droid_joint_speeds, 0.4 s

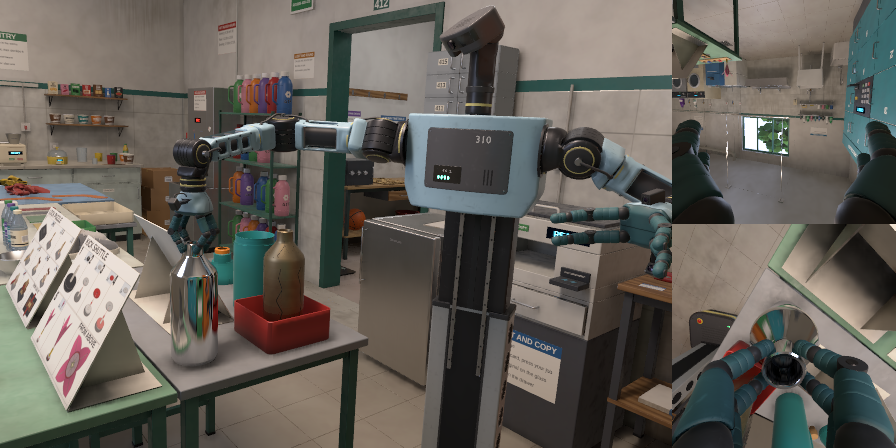R joints 113 84 -122 82 -86 81 -106, 424 -552 286, 0 0 -100, 22 -97 0, 19, tips 19 -18 130, 19 18 130, -19 20 131, -19 -20 131. L joints -17 62 23 117 109 -38 -132, 523 300 439, 75 -62 -25, 63 77 -1, 112, tips 18 86 119, 19 -87 118, -19 -87 119, -19 86 119. Torso joints 861. Base. Camera 1336 311 590, -87 -46 -19, -48 88 5

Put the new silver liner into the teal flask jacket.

[0.16, 0.04, 0.16, 0.09, -0.06, 0.31, 0.06, 0.96, -0.001, 0.006, -0.003, 0.000, -0.007, -0.005, 0.000, -0.007, -0.007, 0.000, 0.008, -0.007, -0.01, -0.01, 0.01, 0.00, 0.00, 0.00, 0.00, 0.00, 0.000, 0.000, 0.000, 0.000, 0.000, 0.000, 0.000, 0.000, 0.000, 0.000, 0.000, 0.000, 0.000, 0.000, 0.000, 0.000]
